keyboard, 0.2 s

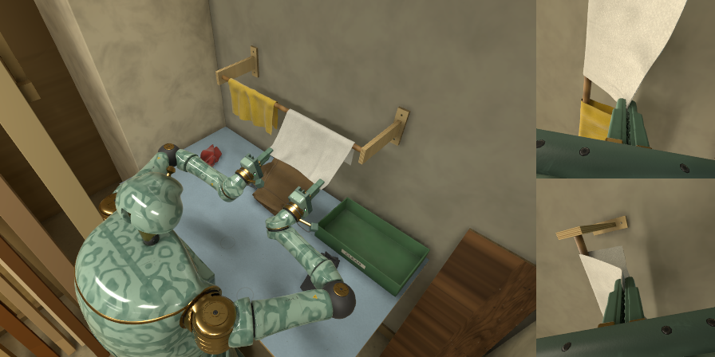R 158 779 756, 70 -24 67, 18 97 16, 2. L -12 778 928, 68 -25 69, 16 97 19, 2. Base. Camera 1158, -2 70 71, 100 2 0

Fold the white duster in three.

R> a10 r1 s10 k5 j5 x2 L> a10 r1 s10 k5 j5 x2
